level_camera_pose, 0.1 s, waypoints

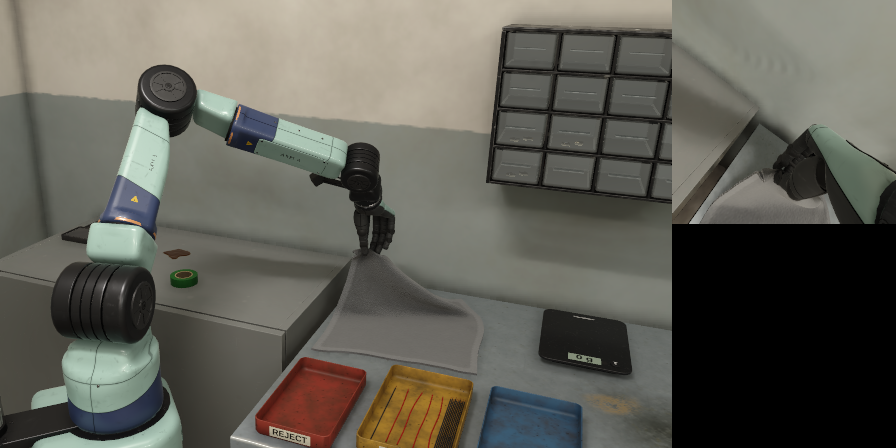R 77 518 1281, -1 100 -3, 35 3 94, 0, tips 14 37 124, 22 50 126, 3 50 125, -13 47 121, -28 49 110. Camera 624, 1 34 94, 100 -2 0
R519630570499600497535503594000t500500500i500500500m500500500r500500500l500500500

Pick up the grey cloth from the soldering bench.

R515623559498600497535503594000t507542476i496476487m502488493
